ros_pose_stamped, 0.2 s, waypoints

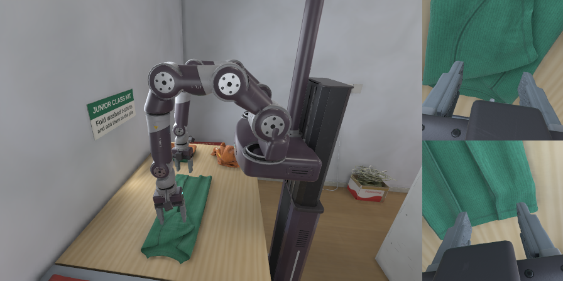R 397 -119 81, -6 -1 -100, 98 -18 -6, 59. L 358 215 79, -10 -1 -99, -98 -17 10, 71. Base. Camera 159 764 647, 11 -91 -40, -99 -12 2
right_pose: {position: {x: 0.3973, y: -0.1187, z: 0.0812}, orientation: {x: -0.767, y: -0.641, z: 0.026, w: 0.018}}
right_gripper: {position: 0.0591}
left_pose: {position: {x: 0.3576, y: 0.2147, z: 0.0788}, orientation: {x: 0.764, y: -0.643, z: -0.035, w: 0.037}}
left_gripper: {position: 0.0711}
base: {forward: 0.0000, left: 0.0000, turn_left: 0.000}

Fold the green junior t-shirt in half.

right_pose: {position: {x: 0.3588, y: -0.0527, z: 0.0992}, orientation: {x: -0.844, y: -0.536, z: 0.017, w: 0.009}}
right_gripper: {position: 0.0551}
left_pose: {position: {x: 0.3823, y: 0.2364, z: 0.0939}, orientation: {x: 0.840, y: -0.540, z: -0.036, w: 0.027}}
left_gripper: {position: 0.0611}
base: {forward: -0.0001, left: 0.0001, turn_left: 0.000}
